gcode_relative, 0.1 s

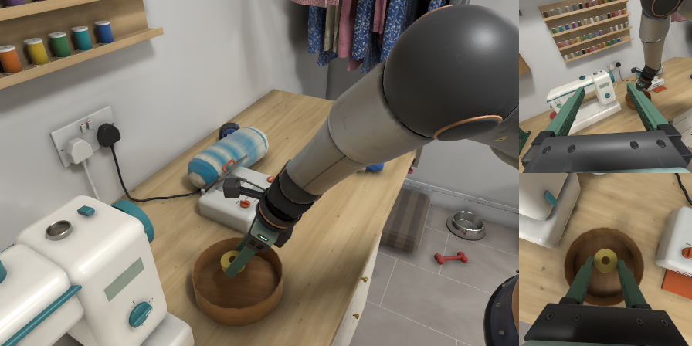R 426 -387 77, 43 -25 -87, -50 -87 0, 43. L 395 -1 361, 45 -89 -7, -88 -43 -18, 80. Camera 482 57 580, -19 -80 -57, -97 25 -3

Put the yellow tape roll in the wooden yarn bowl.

T1 G91 G1 X-0.5 Y-0.4 Z-12.5 A0.0 B0.0 C0.0 S38.4
